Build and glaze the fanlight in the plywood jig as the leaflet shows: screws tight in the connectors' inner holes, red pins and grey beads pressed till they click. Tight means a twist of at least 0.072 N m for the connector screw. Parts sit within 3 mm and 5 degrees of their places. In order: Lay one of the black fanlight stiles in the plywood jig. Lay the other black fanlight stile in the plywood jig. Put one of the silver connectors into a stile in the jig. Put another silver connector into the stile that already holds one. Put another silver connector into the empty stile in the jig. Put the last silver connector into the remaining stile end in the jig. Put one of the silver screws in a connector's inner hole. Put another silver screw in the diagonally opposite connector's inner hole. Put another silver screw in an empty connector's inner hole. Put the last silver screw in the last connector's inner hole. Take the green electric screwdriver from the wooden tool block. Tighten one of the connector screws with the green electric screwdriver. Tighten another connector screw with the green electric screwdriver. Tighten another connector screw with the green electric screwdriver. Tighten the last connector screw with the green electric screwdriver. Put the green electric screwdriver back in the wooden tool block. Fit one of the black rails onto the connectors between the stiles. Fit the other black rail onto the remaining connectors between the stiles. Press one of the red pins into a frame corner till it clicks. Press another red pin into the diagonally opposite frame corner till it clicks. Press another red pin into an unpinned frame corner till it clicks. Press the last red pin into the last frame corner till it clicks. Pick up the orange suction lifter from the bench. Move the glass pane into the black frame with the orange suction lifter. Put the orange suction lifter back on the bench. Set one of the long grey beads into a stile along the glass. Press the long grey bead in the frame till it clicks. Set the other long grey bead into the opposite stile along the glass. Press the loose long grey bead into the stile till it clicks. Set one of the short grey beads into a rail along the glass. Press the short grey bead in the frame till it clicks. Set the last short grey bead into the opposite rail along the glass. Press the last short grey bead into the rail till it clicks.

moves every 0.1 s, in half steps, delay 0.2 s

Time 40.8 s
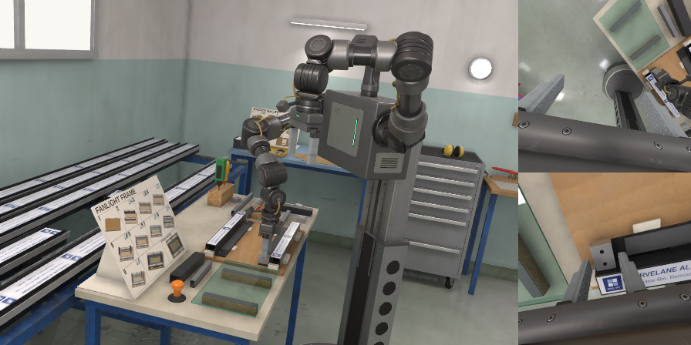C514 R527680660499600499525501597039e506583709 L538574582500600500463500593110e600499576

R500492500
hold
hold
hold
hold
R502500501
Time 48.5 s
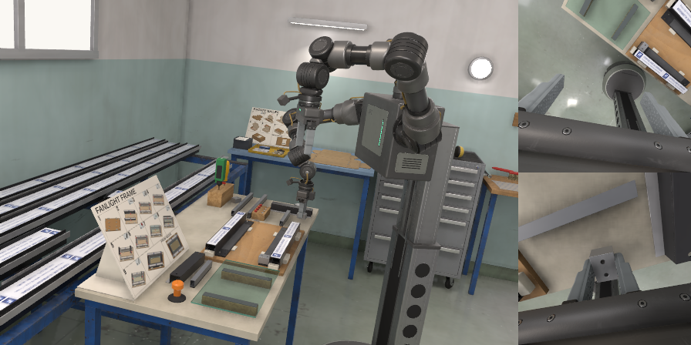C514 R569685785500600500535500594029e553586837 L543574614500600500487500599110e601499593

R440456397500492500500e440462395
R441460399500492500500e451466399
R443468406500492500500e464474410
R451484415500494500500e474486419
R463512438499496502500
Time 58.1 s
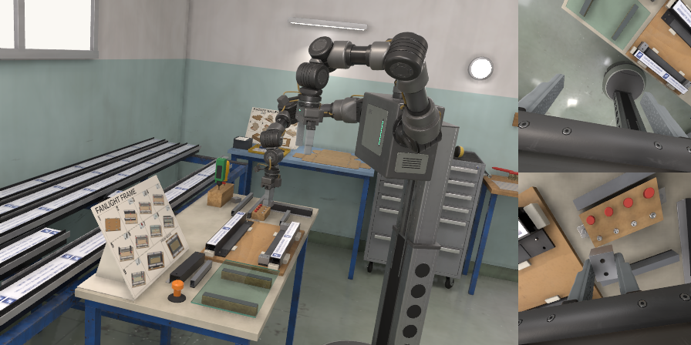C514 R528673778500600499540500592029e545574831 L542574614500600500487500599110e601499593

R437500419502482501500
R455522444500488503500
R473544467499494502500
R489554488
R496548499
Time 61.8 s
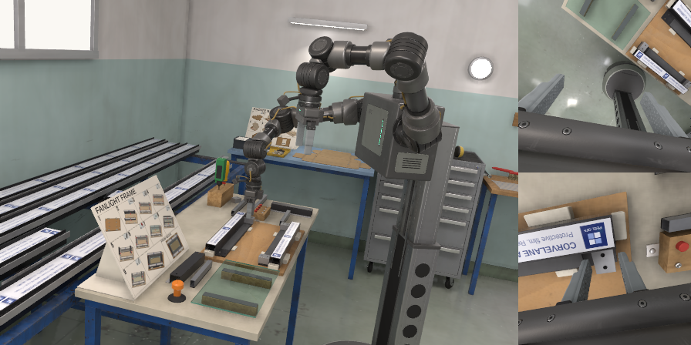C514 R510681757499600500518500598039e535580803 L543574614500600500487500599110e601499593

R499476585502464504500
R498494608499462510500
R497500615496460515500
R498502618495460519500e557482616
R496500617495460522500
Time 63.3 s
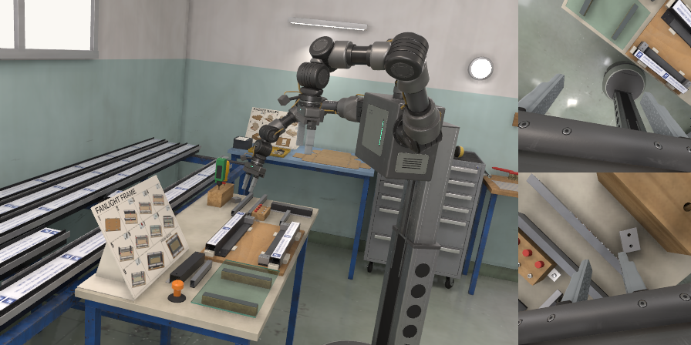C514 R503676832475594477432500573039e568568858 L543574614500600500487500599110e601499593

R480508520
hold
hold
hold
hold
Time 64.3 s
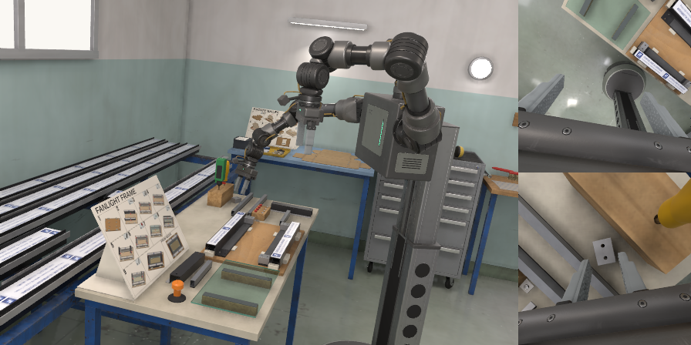C514 R494683837475594477432500573039e561575851 L543574614500600500487500599110e601499593

R495532496
R500516500
R500506500
hold
R500500500499500502461
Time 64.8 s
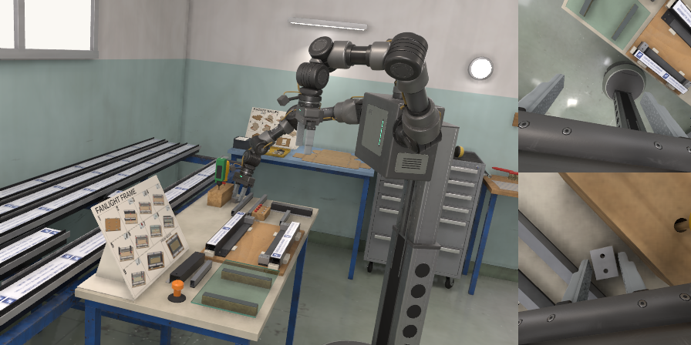C514 R493691835475594477432500573039e558582845 L543574614500600500487500599110e601499593

hold
R502500501500500500500
hold
hold
hold
hold
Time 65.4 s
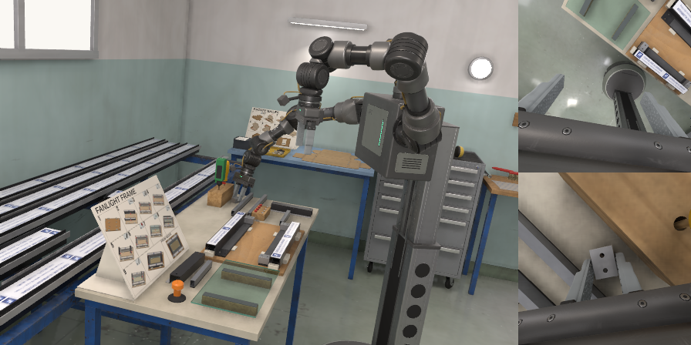C514 R493691836475594477432500573030e558582845 L543574614500600500487500599110e601499593

hold
R502472501
R505448504
R511436509
R516442508
R525452498500504500500
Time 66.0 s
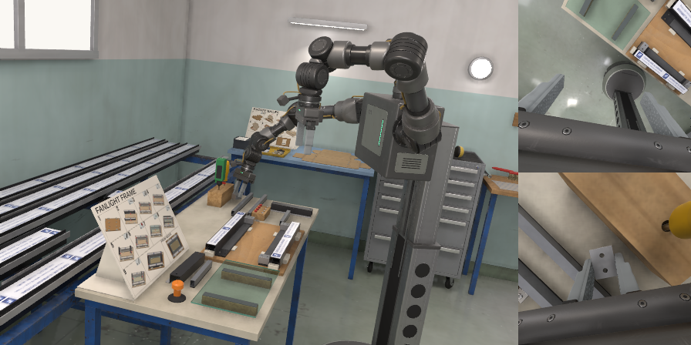C514 R493684836475594477432500573029e559578848 L542574614500600500487500599110e601499593

R537462481500510500500
R554468457500518500500
R565470437498522499500
R566472433498522499500e538478529
R559476442498520499500e527484520
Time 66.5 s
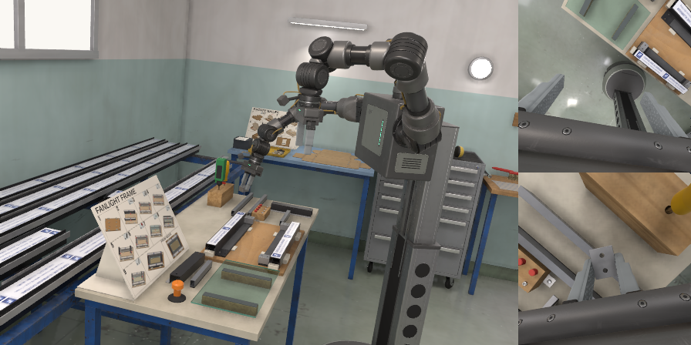C514 R503674831473594480439499579029e567569857 L542574614500600500487500599110e601499593

R535486464500512500500e517492511
Re503498503
R501502498
hold
hold
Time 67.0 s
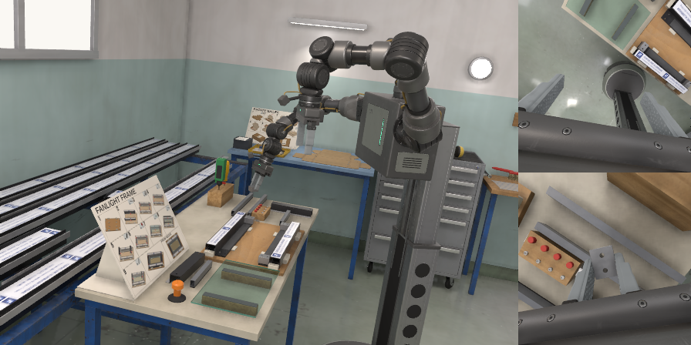C514 R512670822470594483448499585029e573566862 L543574614500600500487500599110e601499593

B501500504
B503500516
B506500534
R497498495 L500502494 B508500551
B510501563
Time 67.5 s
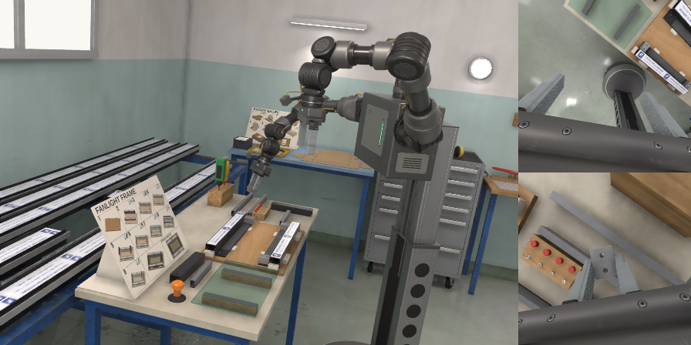C514 R509670818471594481445500584029e571566861 L545574611500600500484500599110e603499592

R498498493 B512501568
L504500495 B512501568
B511501564
B509501554
B507500537
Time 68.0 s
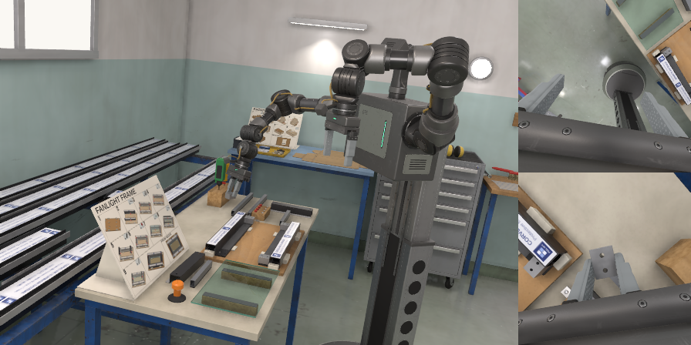C514 R485670781476594476428500569029e537566838 L567574587500600500462500593110e626499583

L499498504 B504500519
R502500504
R502500507 L498498506
hold
hold
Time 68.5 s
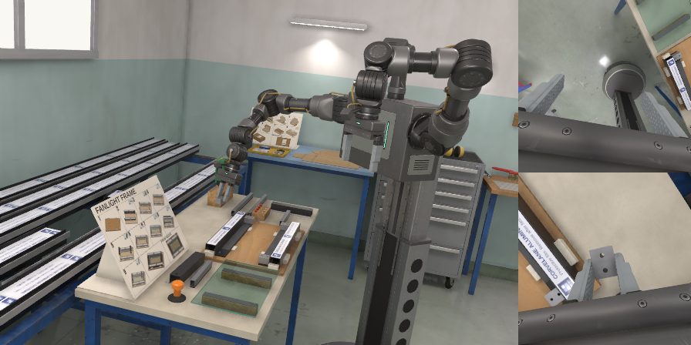C514 R478670765478594474422500562029e521566823 L578574580500600500454500589110e640499581

hold
hold
hold
hold
R503500474500510500500
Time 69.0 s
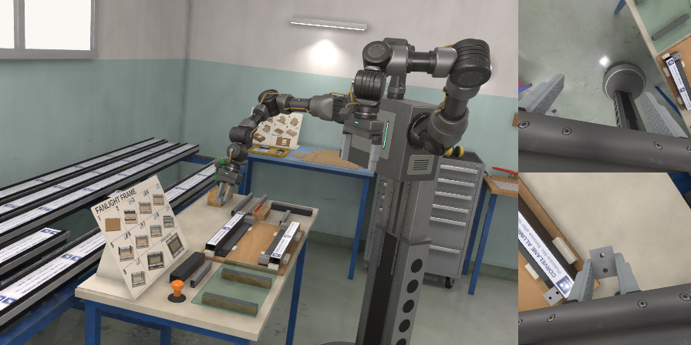C514 R478670766478594473422500562029e521566824 L577574580500600500454500589110e639499581

R506500443498520499500
R509500408500530500500
R511500387500536500500
R513498373500542500500
R514500374500542500500e446510374
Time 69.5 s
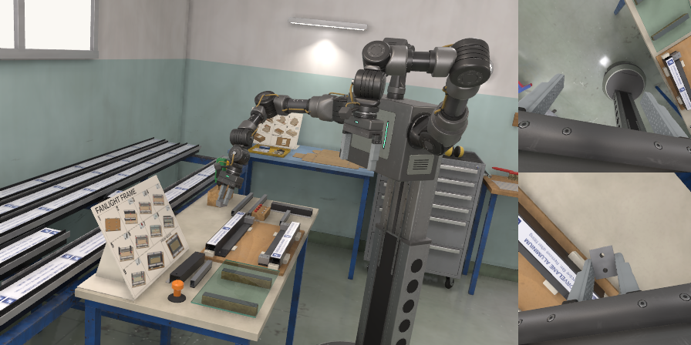C514 R479670753475594477433500574029e517567818 L577574581500600500454500589110e639499581

R515500377500542500500
R515498377500544500500
R516500375500544500500
R516500375500544500500
R515500377500542500500
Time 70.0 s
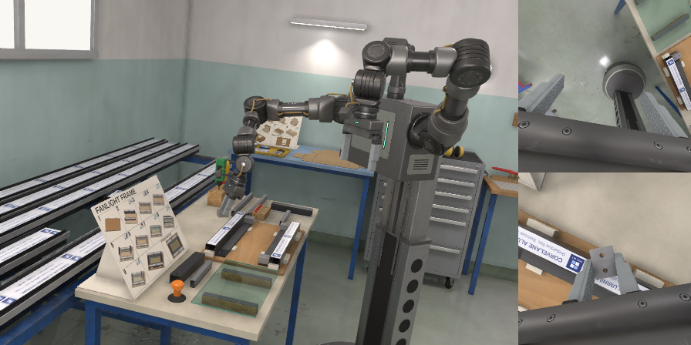C514 R483670721468594487464501593029e505571787 L577574581500600500454500589110e639499581

R515500377500542500500
R516498375502544501500
R516498378502544501500
R517500384500540500500
R515506395500536500500
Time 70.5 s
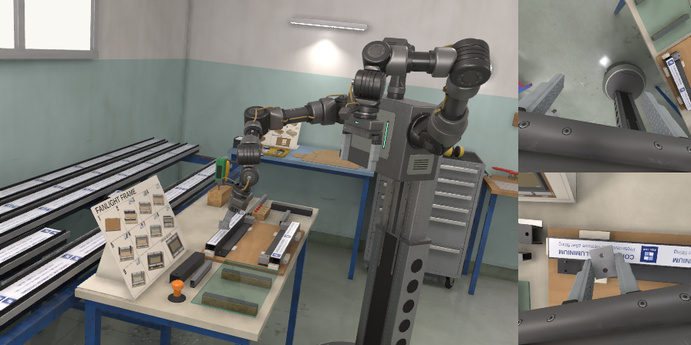C514 R487671690466594500501500600029e507577747 L577574581500600500454500589110e639499581

R510522425499526502500
R506542455499516502500
R501552483
R497546495
R496528502
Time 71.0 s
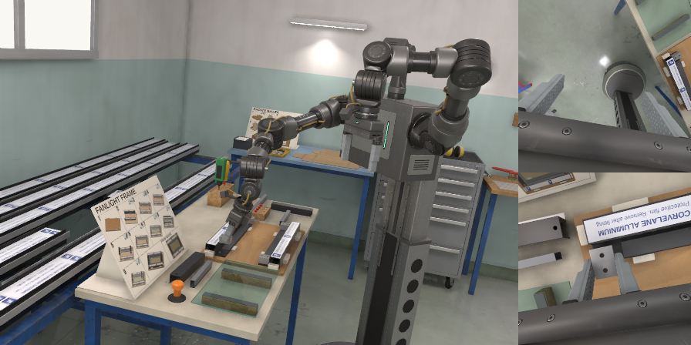C514 R490677669467594508525500597029e521583718 L577574580500600500454500589110e639499581

R497512503
hold
hold
hold
R497498500
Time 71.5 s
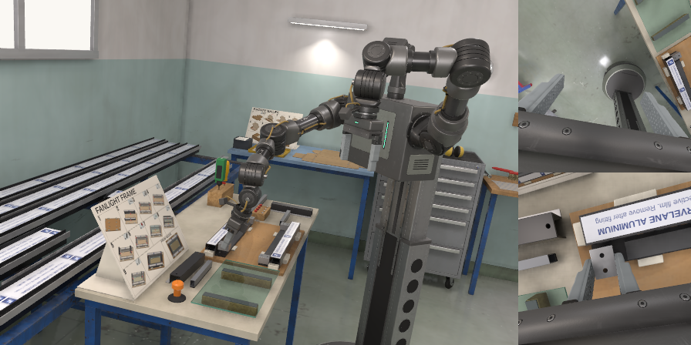C514 R489682669467594508525501597029e524588716 L577574580500600500454500589110e639499581

R493500502502500501500
R490502502
R493506502
R497508500
R500510500
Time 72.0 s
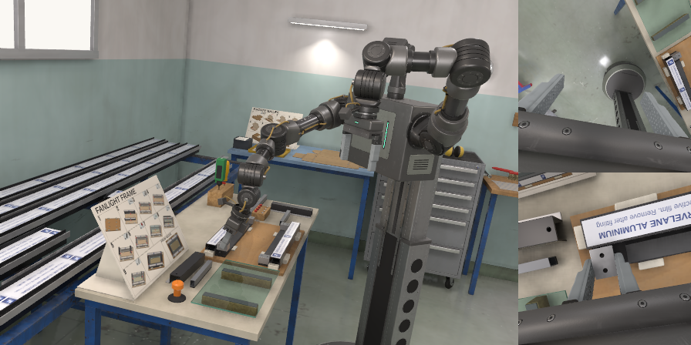C514 R488682670466594509525500597029e524588715 L577574581500600500454500589110e639499581

R502512501
R502512501
R500512500
R500512500
R500512500
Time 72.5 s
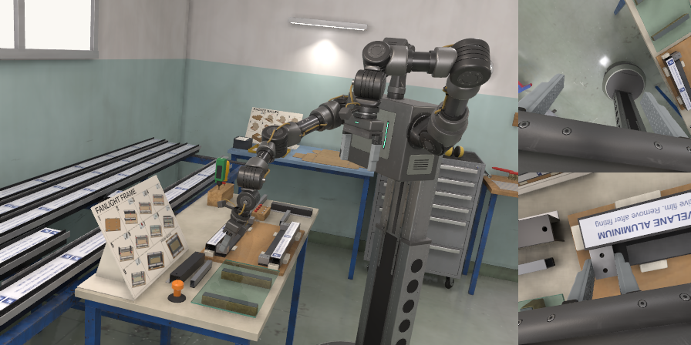C514 R488685670466594509525500597029e526590714 L577574581500600500454500589110e639499581

R500508500
hold
R500500500
hold
hold
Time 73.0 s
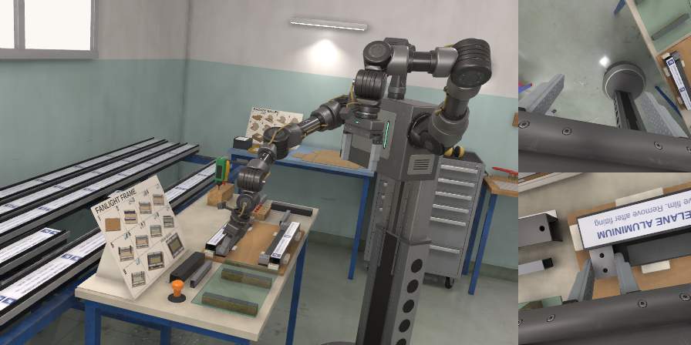C514 R488686670466594509525500597029e527591714 L578574581500600500454500589110e639499581

hold
hold
hold
R500500500500500500510
hold
hold
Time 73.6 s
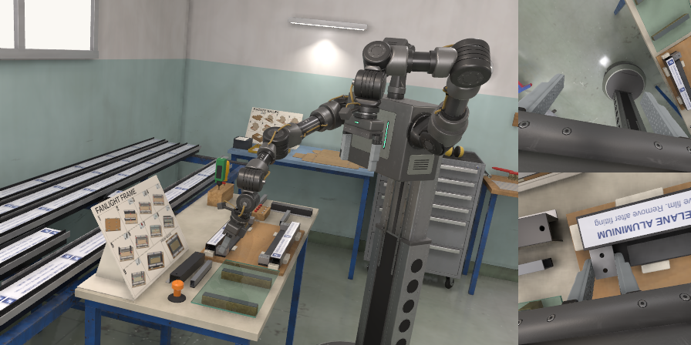C514 R488686670466594509525500597029e527591714 L577574581500600500454500589110e639499581

hold
R500486500
R502464501
R503450513
R508456530500502497500
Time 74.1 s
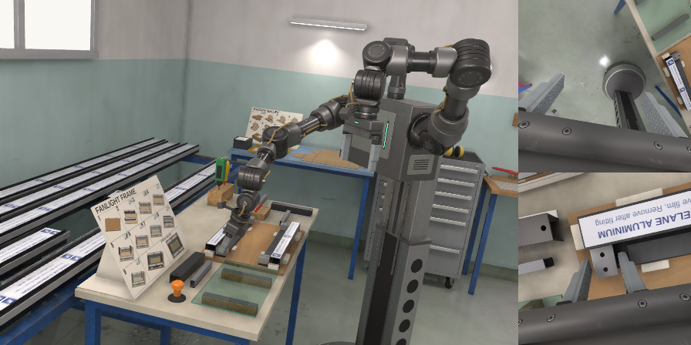C514 R488685669466594509525500597039e526590714 L577574580500600500454500589110e639499581

R518470557498504493480
R529488584496506489500
R535496605494508485500e444484610
R539502616494508482500e449470614
R542502618495508481500e458470616
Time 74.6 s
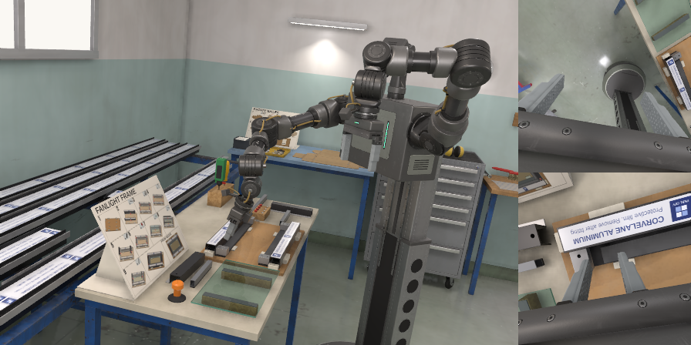C514 R492677682471595508528501596031e515584728 L577574580500600500454500589110e639499581

R545504618495508478500e468484625
R545502618494508476500e479494631
R543502620494508476500
R543504620494508479500
R542504618496508483500
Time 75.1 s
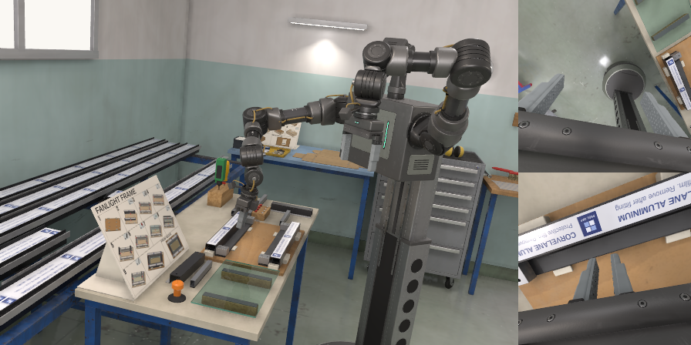C514 R502677711488599504535501594019e506579759 L577574580500600500454500589110e639499581

R540502617495508488500
R540500617496508489500
R540500617498508493500
R537500617500508497500
R537502617500508500500
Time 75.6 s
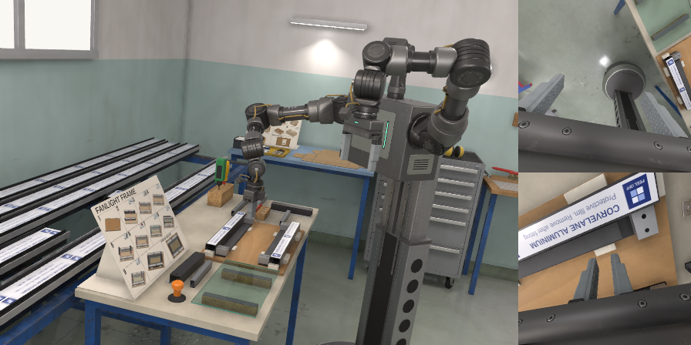C514 R512677741500600500541500591019e508579792 L577574581500600500454500589110e639499581

R537502617500508500500
R536504613501508498500
R532508602501506498500
R526512584500504500500
R521510562500504500500
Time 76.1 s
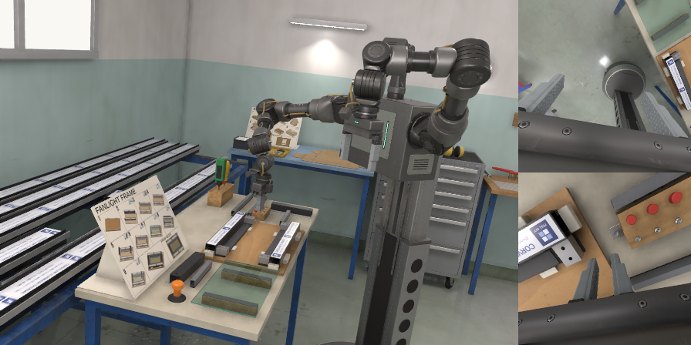C514 R521678771500600500547500588019e521576820 L577574581500600500454500589110e639499581

R512506539
R504502517
hold
hold
hold
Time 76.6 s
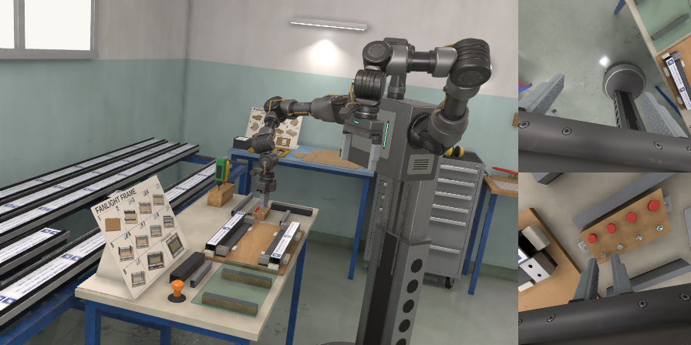C514 R525679782500600500549500587019e530574832 L577574581500600500454500589110e639499581

R498514499
R497528497
R498532499
R498526499
R500516500
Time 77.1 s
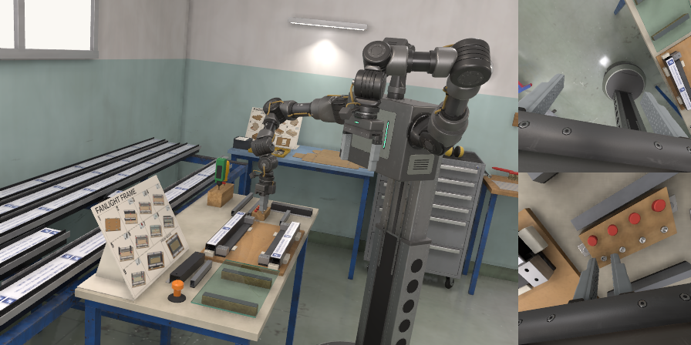C514 R525683782500600500549500587019e529576831 L577574581500600500454500589110e639499581

hold
hold
R503502500500500500481
hold
hold
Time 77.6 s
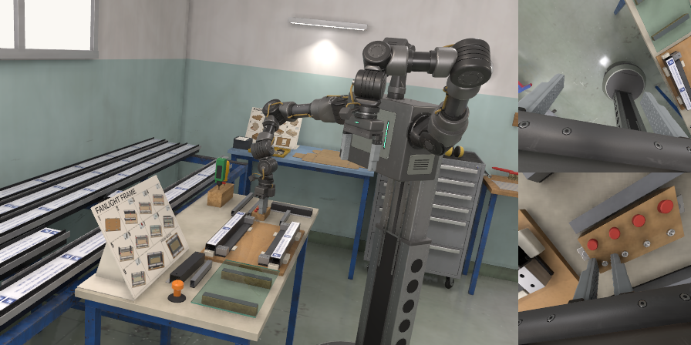C514 R524686782500600500549500587019e528577830 L577574581500600500454500589110e639499581

hold
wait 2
R500472500
R498444499
R492430488500496500500
R488438471500488500500
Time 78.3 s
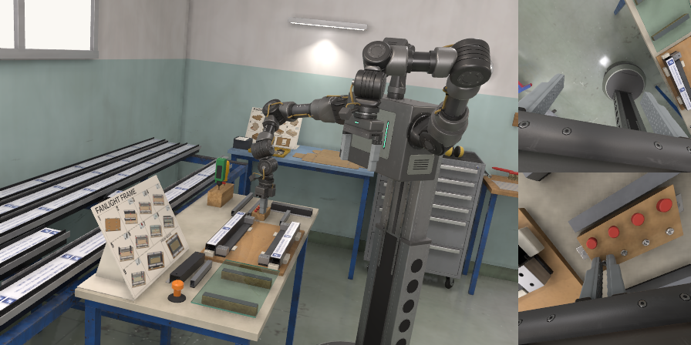C514 R525684782500600500549500587008e529577831 L577574581500600500454500589110e639499581

R472456440500476500500e458486454
R460474417500466500500e441498427
R460486417501468498500
R468492432501474498500
R475498445500478500500
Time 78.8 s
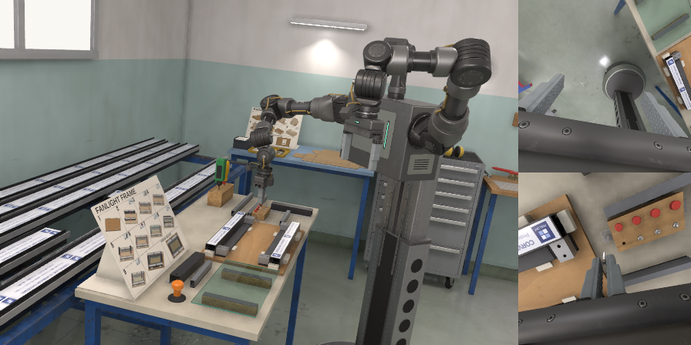C514 R520671771500600499536501593008e523572825 L578574581500600500454500589110e639499581

R480504455499480502500
R486518470499488502500
R493530484500494500500
R497524495
hold
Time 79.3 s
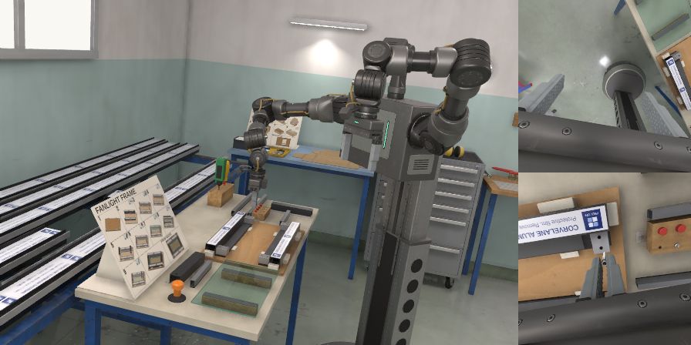C514 R513671757500600500518500598008e515574811 L577574581500600500454500589110e639499581

hold
R502500501
hold
hold
R500502500
